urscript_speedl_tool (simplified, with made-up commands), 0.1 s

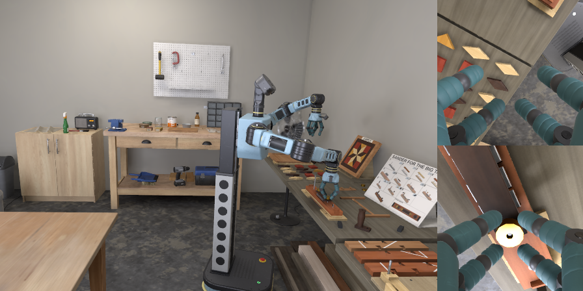R 611 583 1528, 0 100 0, 94 0 -35, 13, tips 19 -15 131, 19 15 131, -19 15 131, -19 -15 131. L 627 313 1924, 0 100 -1, -84 0 -55, 48, tips 19 32 131, 19 -32 131, -19 -13 131, -19 12 131. Base. Camera 660, 1 21 98, 100 -4 0

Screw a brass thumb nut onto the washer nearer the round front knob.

right: speedl(in_tool([0.004, 0.001, -0.001, -0.01, 0.01, -2.19]), a=5)
right: rq_move(224)
right: set_thumb([0.000, 0.000, 0.000])
right: set_index([0.000, 0.000, 0.000])
right: set_middle([0.000, 0.000, 0.000])
right: set_ring([0.000, 0.000, 0.000])
left: speedl(in_tool([0.000, 0.000, 0.000, 0.00, 0.00, 0.00]), a=5)
left: rq_move(145)
left: set_thumb([0.000, 0.000, 0.000])
left: set_index([0.000, 0.000, 0.000])
left: set_middle([0.000, 0.000, 0.000])
left: set_ring([0.000, 0.000, 0.000])
set_base([0.000, 0.000, 0.00])
